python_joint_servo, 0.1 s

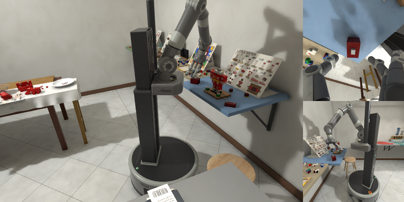R joints -15 25 45 122 -18 50 164, 259 384 880, -22 10 -97, -44 -90 1, 89, tips 0 -57 176, 30 117 163, 0 55 178, -30 122 159. Torso joints 685. Base. Camera 209 -1232 1427, -19 87 -45, 98 18 -7
arm.servo_j([-0.254, 0.433, 0.791, 2.124, -0.320, 0.867, 2.869])
arm.gripper.move(0.089)
arm.move_thumb(0.000, -0.057, 0.176)
arm.move_index(0.030, 0.117, 0.163)
arm.move_middle(0.000, 0.055, 0.178)
arm.move_ring(-0.030, 0.122, 0.159)
torso.move(0.685)
base.move(0.000, 0.000, 0.000)

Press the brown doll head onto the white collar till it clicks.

arm.servo_j([-0.275, 0.428, 0.763, 2.131, -0.293, 0.846, 2.855])
arm.move_thumb(0.000, -0.058, 0.176)
arm.move_index(0.030, 0.121, 0.159)
arm.move_ring(-0.030, 0.126, 0.156)
